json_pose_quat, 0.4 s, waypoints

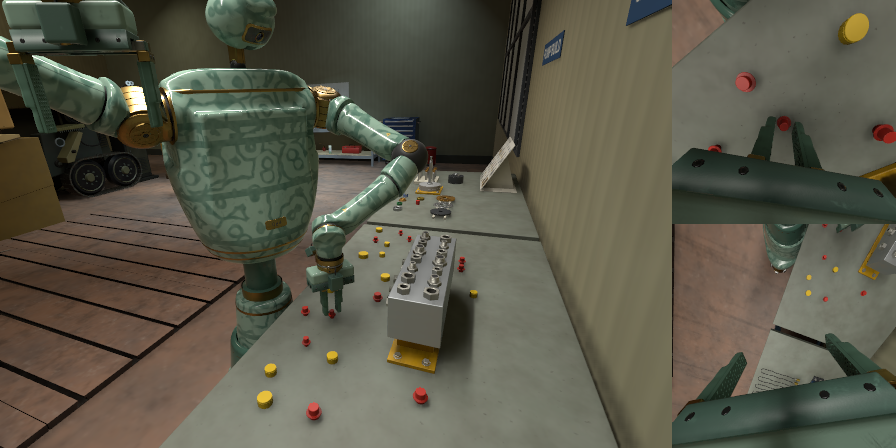R 382 -333 1383, 0 0 -100, 42 91 0, 110. L 282 64 889, -1 0 -100, 24 97 0, 24. Base. Camera 901 -367 1395, -76 56 -34, 60 80 -4
{"right": {"position": [0.382, -0.333, 1.383], "rotation": [0.001, 0.216, 0.976, 0.001], "gripper": 0.110}, "left": {"position": [0.282, 0.064, 0.889], "rotation": [0.004, -0.123, -0.992, 0.001], "gripper": 0.024}, "base": [0.000, 0.000, 0.000]}

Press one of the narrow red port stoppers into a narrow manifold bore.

{"right": {"rotation": [0.000, 0.216, 0.976, 0.002]}, "left": {"position": [0.282, 0.063, 0.886], "rotation": [0.004, -0.122, -0.993, 0.001]}}
